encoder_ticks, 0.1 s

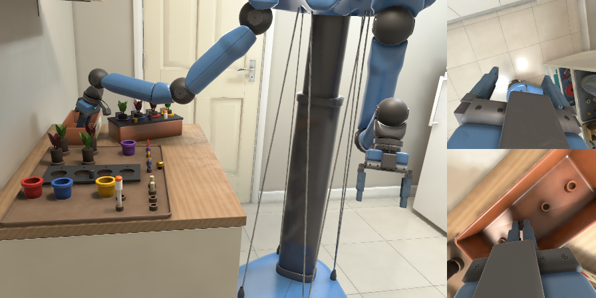R joints 73 37 64 -5 -76 12, 258 -848 42, 4 -42 -91, -99 -10 0, 11. L joints 10 -10 136 0 -104 0, 410 273 77, 37 7 -93, 17 -99 -1, 94. Torso joints 687. Base. Camera 1378 248 495, -87 -37 -33, -41 91 5
2874,2466,2775,1991,1180,2181,11,2157,1932,3597,2043,866,2049,94,687,0,0,2048

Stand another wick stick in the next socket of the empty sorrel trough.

2874,2466,2773,1991,1181,2182,28,2157,1932,3597,2043,866,2049,94,687,0,0,2048
